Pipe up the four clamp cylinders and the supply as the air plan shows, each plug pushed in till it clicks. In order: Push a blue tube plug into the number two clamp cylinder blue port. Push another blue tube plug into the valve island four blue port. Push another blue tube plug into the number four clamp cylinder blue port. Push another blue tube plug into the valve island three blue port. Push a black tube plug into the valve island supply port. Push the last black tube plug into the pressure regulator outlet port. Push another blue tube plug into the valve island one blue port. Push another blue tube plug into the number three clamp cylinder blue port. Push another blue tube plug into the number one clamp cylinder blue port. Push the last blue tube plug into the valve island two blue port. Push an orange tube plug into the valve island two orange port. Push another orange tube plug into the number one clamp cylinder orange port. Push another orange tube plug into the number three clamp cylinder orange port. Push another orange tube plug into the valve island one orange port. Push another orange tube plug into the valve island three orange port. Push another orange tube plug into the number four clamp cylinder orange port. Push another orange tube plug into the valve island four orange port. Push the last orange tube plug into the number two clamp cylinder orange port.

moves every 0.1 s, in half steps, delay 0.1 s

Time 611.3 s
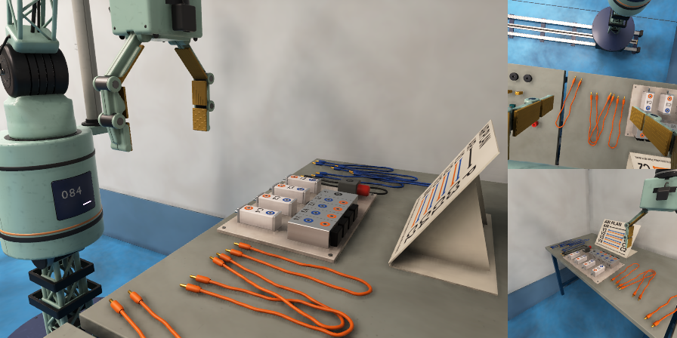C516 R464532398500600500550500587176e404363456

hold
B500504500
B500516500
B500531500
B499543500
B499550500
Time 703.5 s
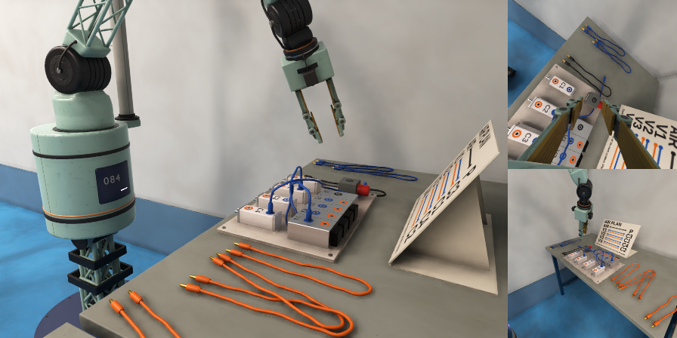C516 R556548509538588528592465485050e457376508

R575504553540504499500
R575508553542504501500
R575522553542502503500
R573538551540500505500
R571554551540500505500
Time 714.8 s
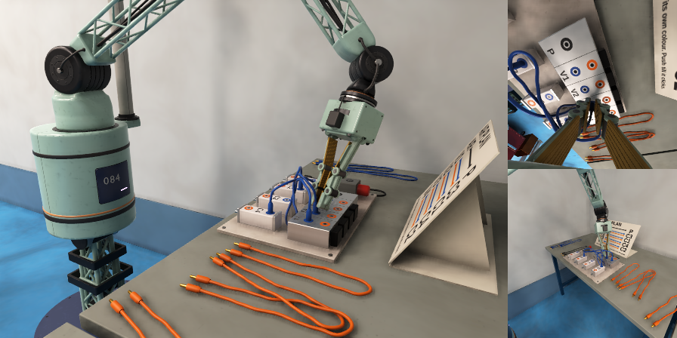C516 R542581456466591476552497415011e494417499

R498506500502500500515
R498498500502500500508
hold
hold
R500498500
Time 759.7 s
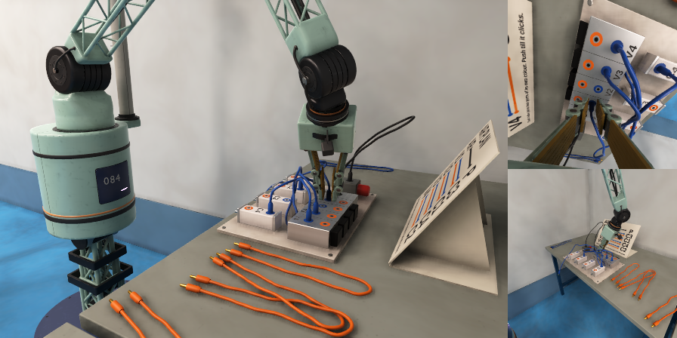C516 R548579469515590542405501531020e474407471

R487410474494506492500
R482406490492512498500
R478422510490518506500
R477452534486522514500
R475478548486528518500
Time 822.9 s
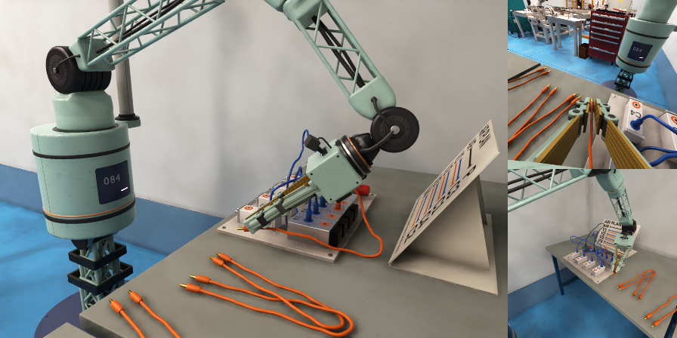C516 R502581431423563514518501598011e494445463

R547412469484514492500
R561422459480518488500
R571432455478520486500
R573434455476522482500
R571438457474522483500
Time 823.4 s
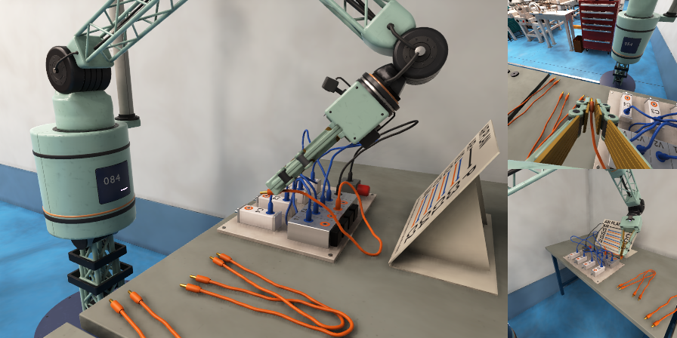C516 R518556422434574513534514593011e487430464

R567438461472520481500
R557444473474518483500
R542450489476518482500
R524466508480514484500
R505474526482512486500
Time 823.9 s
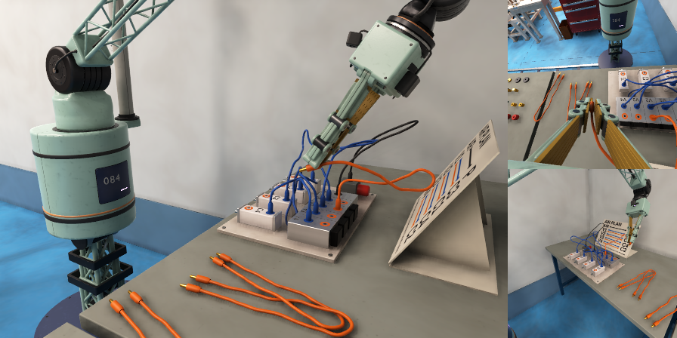C516 R532542415447585506552527581011e484423466

R489476548482514486500
R475472568480516484500
R470470583480518482500
R466470589478518482500
R462472595480520482500
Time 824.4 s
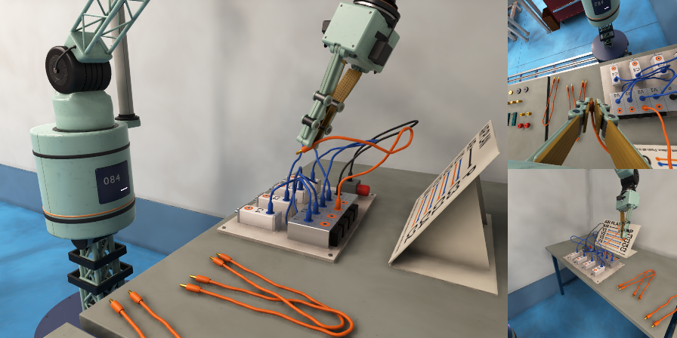C516 R528535429459591495566533567011e473399481

R462472599480520482500
R462472599480520482500
R462472599480522484500
R460472599478522484500
R462472599478522484500
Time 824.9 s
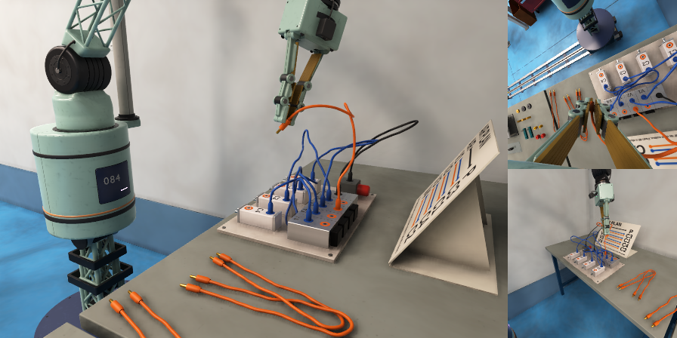C516 R518528456474594480583533545011e454375505

R462472601480520484500
R462474601480520484500
R462476599480522484500
R464478601478522484500
R474488597478522486500
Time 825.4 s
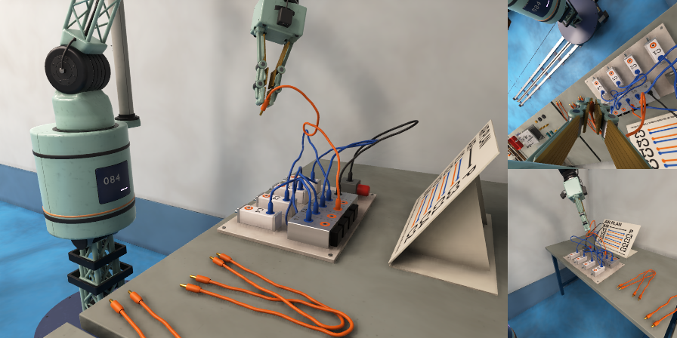C516 R507521483485591462595524522011e436361528

R488502588478522486500
R508526578480522486500
R529552569480522486500
R545570565478520486500
R553578561480518486500
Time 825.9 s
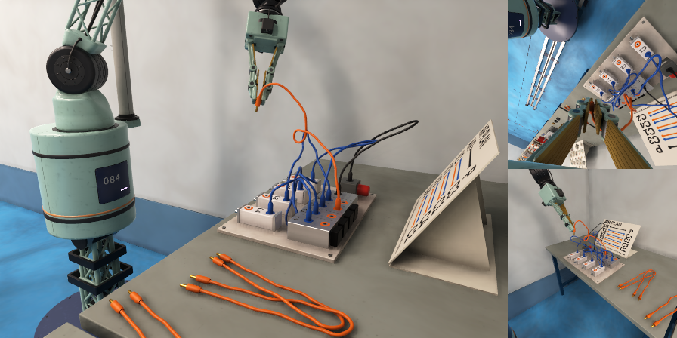C516 R505524506490583445599511498011e440363546

R555576559486512486500
R555576555492506488500
R555576555496502492500
R555578557
R555580557
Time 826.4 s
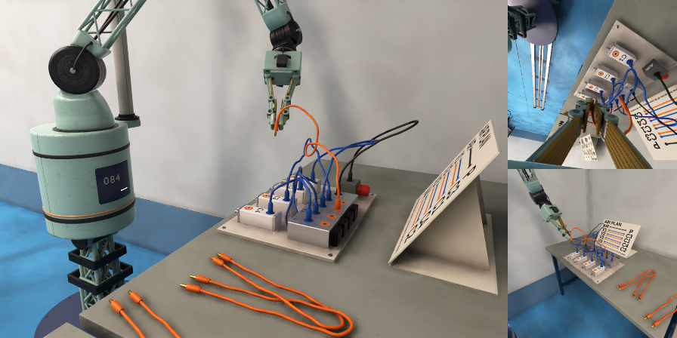C516 R520545522489575435599501485011e467382563

R555580555
R549580545
R539580529
R524572514
R514558502
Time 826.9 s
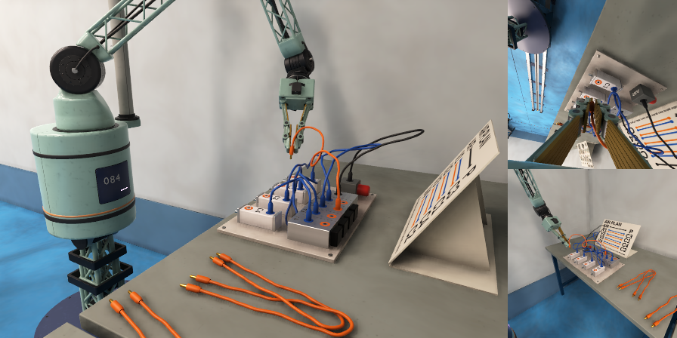C516 R533569535489574434599502485011e487405575

R506536496
R502518496
R500506498
hold
hold
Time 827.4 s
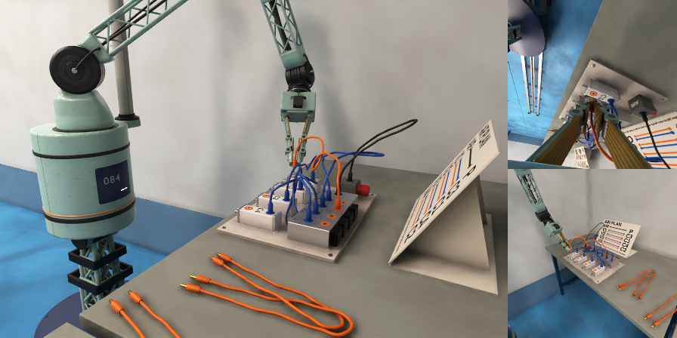C516 R534577535491576435599500486011e489408575

hold
hold
hold
hold
hold
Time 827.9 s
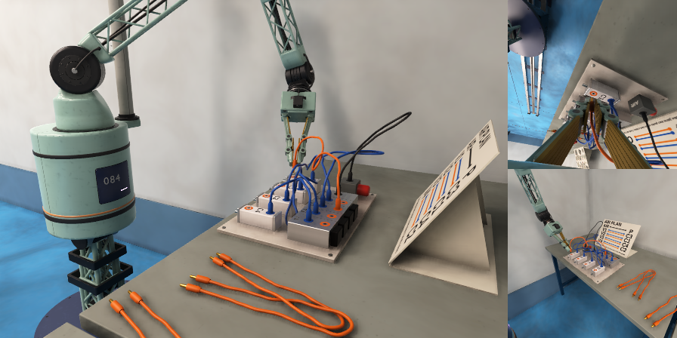C516 R534577535490576435599500486011e489408574

hold
hold
hold
hold
R502508502
R506518504
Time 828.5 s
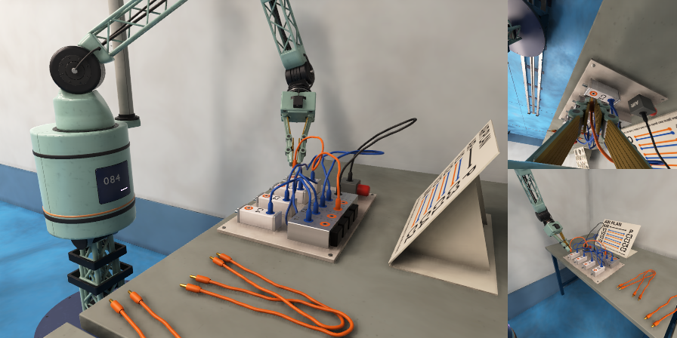C516 R534577535490576435599500486011e489408574

R504526504
R500526500
R500516500500500498500
R500506500
hold
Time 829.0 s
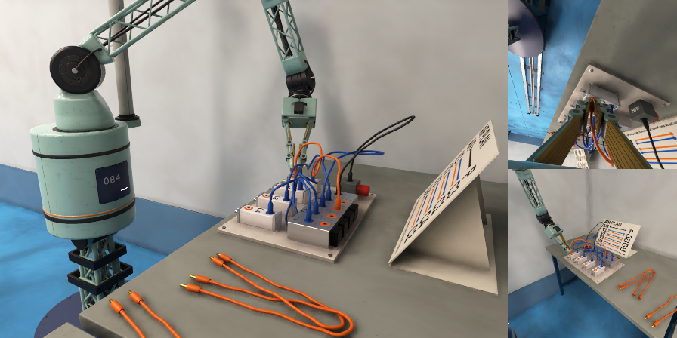C516 R535582536490575435599500485011e492412576

hold
hold
R498502500510500498500
R496500498520500498500
R496500496526500495500
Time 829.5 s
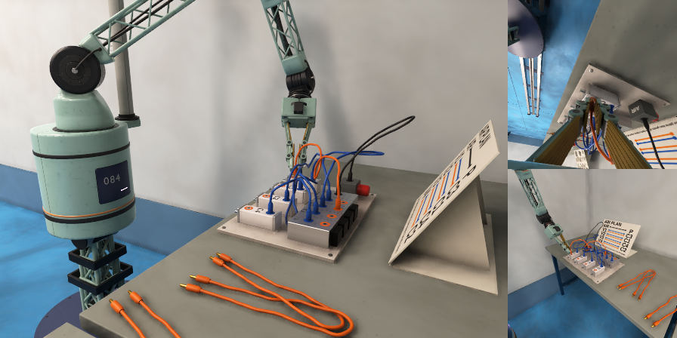C516 R535582535491577437599500486011e490409573

R498502498526502497500
R500506500516502502500
R500510502
R500516502
R498520500
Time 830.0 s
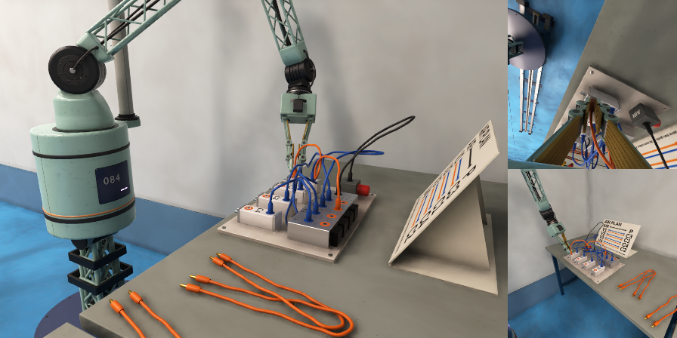C516 R535582535492586449599500485011e488404566

R500518500
R500512502
hold
hold
R500506500502500500514
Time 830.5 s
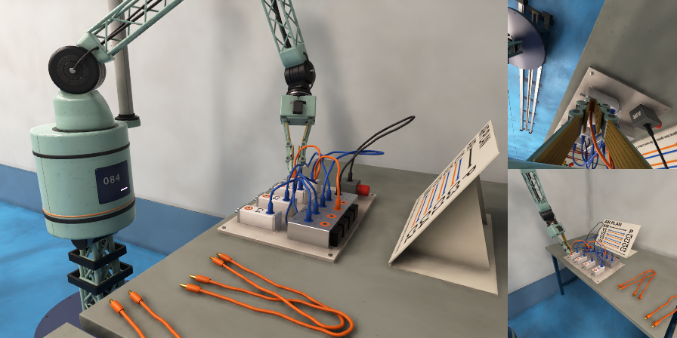C516 R534583535492585448599500485011e489406567

R500500500502500500508
hold
hold
R500502500502500500500
R500500500
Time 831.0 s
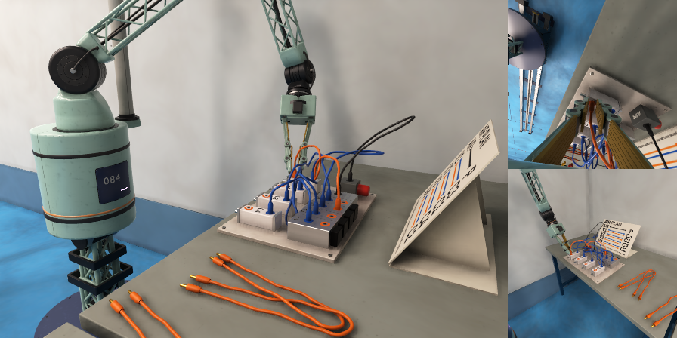C516 R534583535492586449599500486020e489405566

hold
hold
R500484506
R502462514
R504432524
